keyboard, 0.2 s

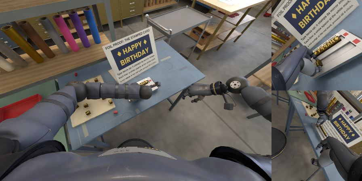R 311 544 272, -5 100 1, -93 -5 37, 21, tips 15 22 125, 15 72 126, 7 43 74, -10 40 66, -21 39 59. L 1 628 365, -3 100 4, 50 5 -86, 11, tips 15 -29 124, 15 -65 126, 7 -45 64, -10 -42 56, -22 -42 51. Base. Camera 676, 0 85 52, 100 0 0

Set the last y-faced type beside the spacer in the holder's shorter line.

L> z3 thumb 0 2 0 index 0 -4 0
